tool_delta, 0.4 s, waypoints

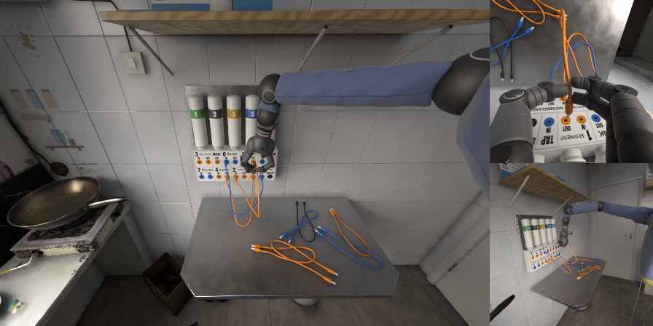R 42 441 665, -15 98 10, -99 -15 -3, 2, tips 0 -15 158, 15 8 160, -15 11 160. Base. Head 7 31. Camera 773, 0 52 86, 100 0 0

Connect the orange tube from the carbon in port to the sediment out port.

R451499533501499508498t500504498i500496498m500498498 B500500500 E500500
